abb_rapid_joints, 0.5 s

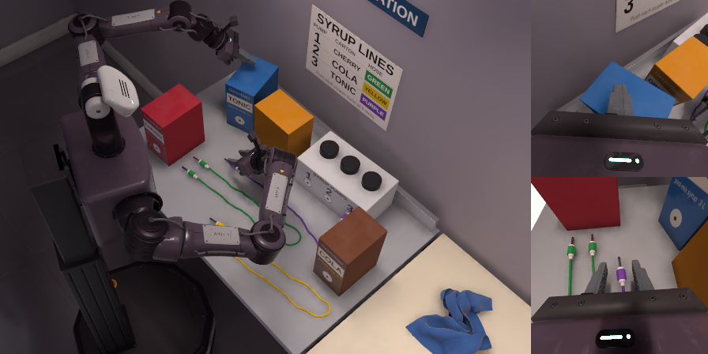R joints 71 18 -86 79 -53 26 -140, 438 142 68, -32 73 -60, 92 40 -1, 40. L joints 107 88 -98 108 -48 5 -90, 576 370 241, 70 -30 -64, -39 -92 0, 0. Torso joints 698. Base. Camera 20 -1035 1704, 24 53 -81, 93 -38 2
T_ROB_R: MoveAbsJ [71.3,17.7,-85.9,79.5,-52.9,25.6,-140.1], vmax, fine, tool0;
T_ROB_R: g_MoveTo 40.0;
T_ROB_L: MoveAbsJ [107.3,88.3,-98.5,108.1,-48.0,4.6,-89.7], vmax, fine, tool0;
T_ROB_L: g_MoveTo 0.0;
Set_torso [697.9];
Set_base [0.0,0.0,0.0];

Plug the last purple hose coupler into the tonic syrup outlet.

T_ROB_R: MoveAbsJ [72.9,16.9,-88.5,75.9,-54.5,30.6,-145.7], vmax, fine, tool0;
T_ROB_L: g_MoveTo 0.5;
Set_base [-0.1,0.0,0.0];
